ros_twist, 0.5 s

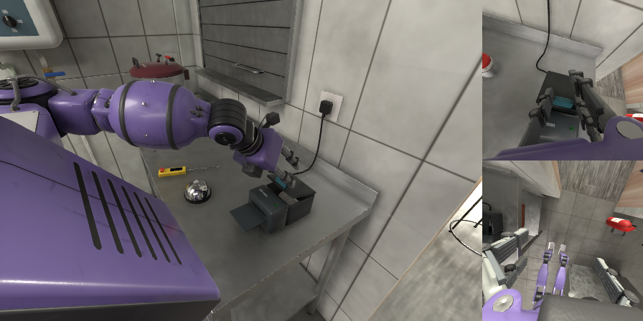R 608 10 325, 0 0 -100, 0 -100 0, 128. L 513 406 145, 68 0 -74, 34 -89 31, 38. Camera 172 76 490, 44 71 -56, 85 -53 0

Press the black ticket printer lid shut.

right_twist: {linear: {x: 0.000, y: 0.000, z: 0.000}, angular: {x: 0.00, y: 0.00, z: 0.00}}
right_gripper: {position: 0.128}
left_twist: {linear: {x: -0.021, y: -0.002, z: -0.033}, angular: {x: 0.00, y: -0.21, z: 0.00}}
left_gripper: {position: 0.032}
